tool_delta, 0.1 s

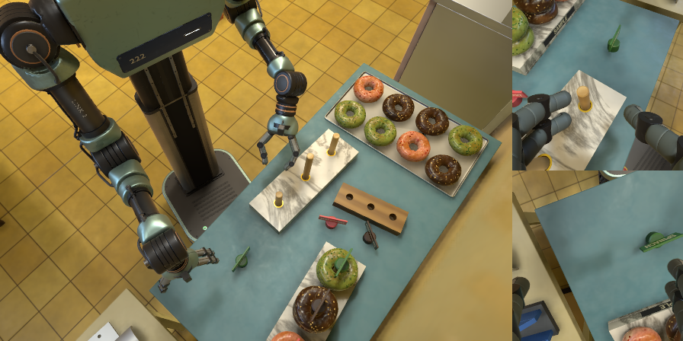R -202 962 177, 0 100 0, 84 0 55, 126, tips 0 -75 146, 12 74 147, -12 74 147. L 33 987 507, -17 71 -69, -97 1 25, 50, tips 0 34 145, 12 -33 147, -12 -33 147. Base. Camera 1190, -3 90 44, 100 3 0

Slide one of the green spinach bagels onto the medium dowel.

R500501499500500500500 L499499499500500500501t500500500i500500500m500499500 B469537446
